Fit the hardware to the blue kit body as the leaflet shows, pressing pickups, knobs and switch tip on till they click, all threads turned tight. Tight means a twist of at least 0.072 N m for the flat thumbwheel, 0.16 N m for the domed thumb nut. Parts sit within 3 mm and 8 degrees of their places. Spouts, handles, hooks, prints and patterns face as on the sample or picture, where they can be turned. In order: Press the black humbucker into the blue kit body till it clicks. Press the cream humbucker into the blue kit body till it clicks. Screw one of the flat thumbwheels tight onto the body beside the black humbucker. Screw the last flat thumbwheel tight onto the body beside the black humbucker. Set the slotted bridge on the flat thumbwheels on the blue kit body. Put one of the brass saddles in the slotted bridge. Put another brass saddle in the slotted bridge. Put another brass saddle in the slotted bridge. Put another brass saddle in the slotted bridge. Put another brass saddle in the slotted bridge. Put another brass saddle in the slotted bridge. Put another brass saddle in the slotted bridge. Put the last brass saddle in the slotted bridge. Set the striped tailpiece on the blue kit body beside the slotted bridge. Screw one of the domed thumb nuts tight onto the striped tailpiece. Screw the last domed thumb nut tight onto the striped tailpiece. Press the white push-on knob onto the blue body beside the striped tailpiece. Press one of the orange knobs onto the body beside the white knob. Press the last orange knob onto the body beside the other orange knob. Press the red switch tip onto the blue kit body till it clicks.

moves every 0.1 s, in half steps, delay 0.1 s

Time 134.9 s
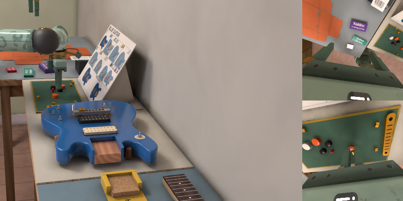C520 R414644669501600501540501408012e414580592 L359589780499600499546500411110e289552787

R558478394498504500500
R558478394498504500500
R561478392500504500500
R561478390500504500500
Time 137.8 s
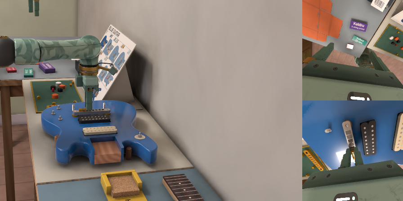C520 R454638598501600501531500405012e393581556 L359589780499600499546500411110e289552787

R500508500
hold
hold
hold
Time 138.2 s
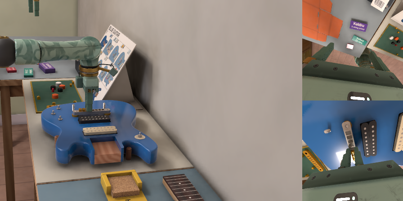C520 R454639598501600501531500405012e394581556 L359589780499600499546500411110e289552787

R498500500500500500510
R498500500500500500505
hold
hold
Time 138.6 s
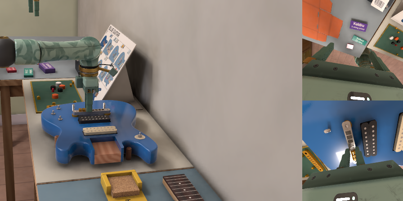C520 R454639598501600501531500405017e394581556 L359589780499600499546500411110e289552787

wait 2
R500488500
R498476504500498500500
R491466525500484500500
R482466552500468500504
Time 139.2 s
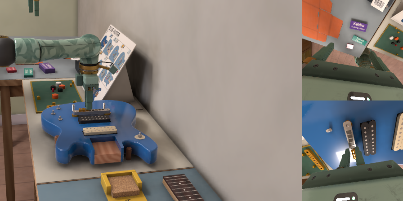C520 R454636599501600501532500405017e394581556 L359589780499600499546500411110e289552787

R470484585500450500500
R459506610498436500500
R454520624498428502500e540482553
R453524628500428502500
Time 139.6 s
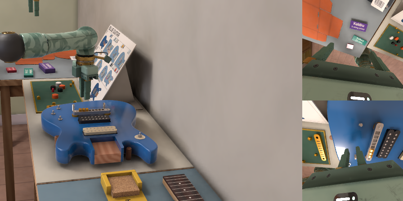C520 R446635621501600500570499429021e400577564 L359589780499600499546500411110e289552787

R453526630502428500500
R453528628502426500500
R456530622502428502500
R461534612502434502500
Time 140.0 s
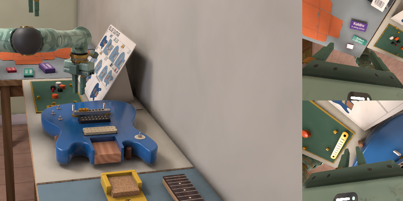C520 R437640644501600500595499468021e407576576 L359589780499600499546500411110e289552787

R470540587502446500500
R477544558502458500500
R489536529502474500500
R497524510502488500500
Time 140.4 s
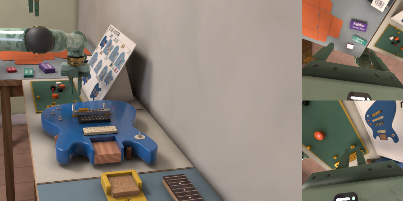C520 R431649660500600500600500503021e413578590 L359589780499600499546500411110e289552787

R500512500
hold
hold
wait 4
R500506500500504498500
